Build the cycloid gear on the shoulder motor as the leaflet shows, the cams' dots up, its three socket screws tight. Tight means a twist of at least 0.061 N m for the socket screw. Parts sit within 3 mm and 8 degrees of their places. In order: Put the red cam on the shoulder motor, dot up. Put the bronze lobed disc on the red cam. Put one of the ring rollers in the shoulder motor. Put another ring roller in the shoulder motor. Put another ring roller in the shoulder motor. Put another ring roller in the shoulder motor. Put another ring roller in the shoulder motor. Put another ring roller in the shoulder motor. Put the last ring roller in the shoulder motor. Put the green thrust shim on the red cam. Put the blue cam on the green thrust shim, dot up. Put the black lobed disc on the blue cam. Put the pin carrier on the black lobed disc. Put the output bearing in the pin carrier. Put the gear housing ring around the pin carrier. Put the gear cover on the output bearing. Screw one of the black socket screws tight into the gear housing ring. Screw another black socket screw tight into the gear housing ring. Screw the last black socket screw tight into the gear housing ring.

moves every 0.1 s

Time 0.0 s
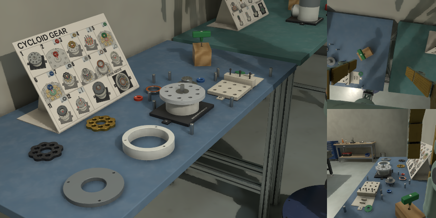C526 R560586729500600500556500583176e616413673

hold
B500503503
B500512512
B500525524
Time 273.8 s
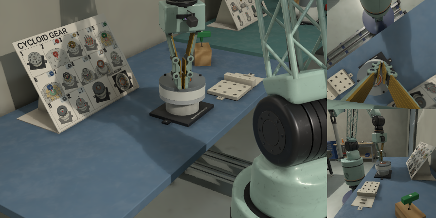C526 R514626565500600500402500479007e544450497

R500500500500530500500
R500500500500538500500
R500500500500539500500
R500500500500538500500
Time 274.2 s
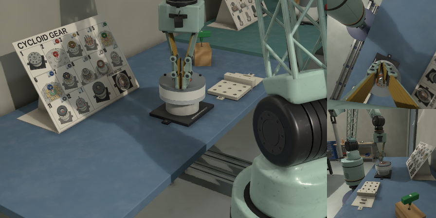C526 R514626565500600500406500535007e544450497

R500500500500539500500
R500500500500539500500
R500500500500539500500
R500500500500539500500
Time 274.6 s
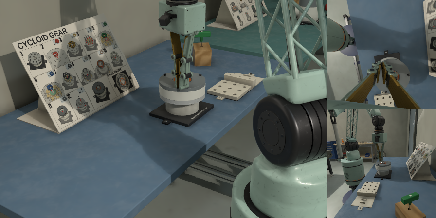C526 R514626565500600500443500582007e544450497

R500500500500539500500
R500500500500539500500
R500500500500539500500
R500500500500539500500
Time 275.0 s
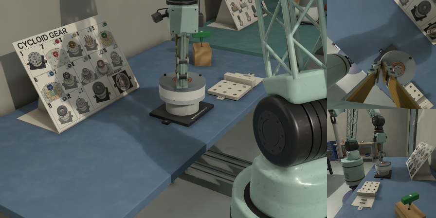C526 R514626565500600500500500600007e544450497

R500500500500539500500
R500500500500539500500
R500500500500539500500
R500500500500539500500
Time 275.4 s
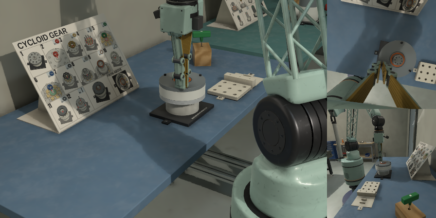C526 R514626565500600500557500582007e544450497

R500500500500539500500
R500500500500539500500
R500500500500539500500
R500500500500539500500
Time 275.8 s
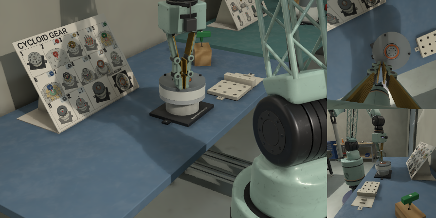C526 R514626565500600500594500535007e544450497

R500500500500539500500
R500501500500539500500
R500501500500539500500
R500501500500540500500
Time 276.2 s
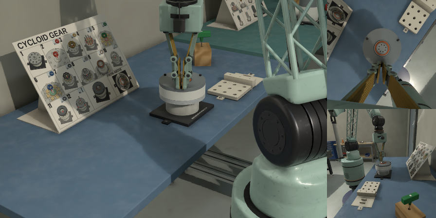C526 R514626565500600500597500476006e544450497

R500501500500540500500
R500501500500539500500
R500501500500539501500
R500501500500539501500
